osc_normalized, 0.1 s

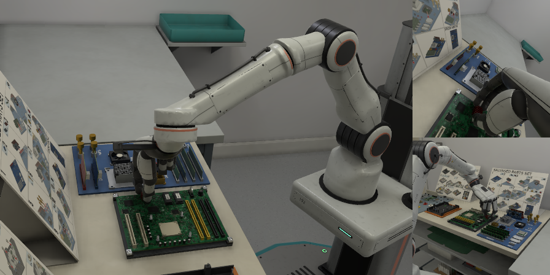R 646 -178 39, 0 0 -100, -34 -94 0, 15, tips 21 48 177, 34 84 178, 9 85 178, -14 58 81, -31 59 74. Base. Camera 1209 690 791, -56 -66 -49, -80 60 11

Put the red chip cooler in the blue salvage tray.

[0.000, 0.001, 0.012, 0.000, 0.000, 0.000, 0.99, 0.000, 0.000, 0.000, 0.000, 0.000, 0.000, 0.000, 0.000, 0.000, 0.002, 0.010, -0.009, 0.000, 0.000, 0.000, 0.000, 0.000, 0.000]
